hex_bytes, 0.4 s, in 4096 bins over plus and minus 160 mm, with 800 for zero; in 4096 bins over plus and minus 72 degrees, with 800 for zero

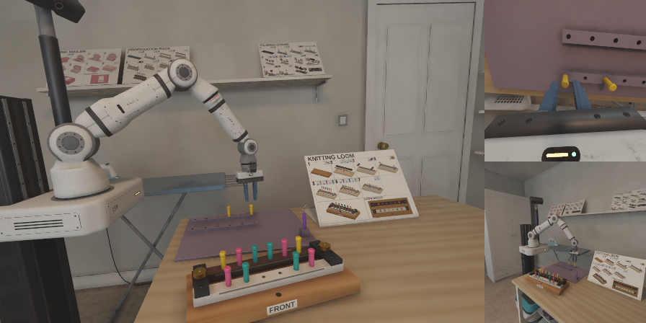R 19 305 928, 1 100 -1, -97 0 -25, 25. Base. Camera 406, -1 15 99, 100 6 0

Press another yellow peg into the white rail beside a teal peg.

7A77FD872800800800C4B800800800
